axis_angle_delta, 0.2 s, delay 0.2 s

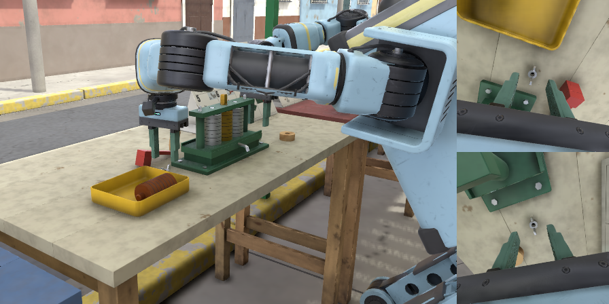R 547 -190 861, 0 0 -100, 99 -15 0, 46. L 592 206 851, -1 0 -100, 100 7 -1, 46. Base. Camera -100 1039 1201, 50 -81 -30, -85 -53 1

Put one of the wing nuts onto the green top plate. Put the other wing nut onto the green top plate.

right position: 0.1 -0.2 -0.7; rotation: -0.10 -0.17 -0.98 0.4
left position: 0.0 0.0 -0.1
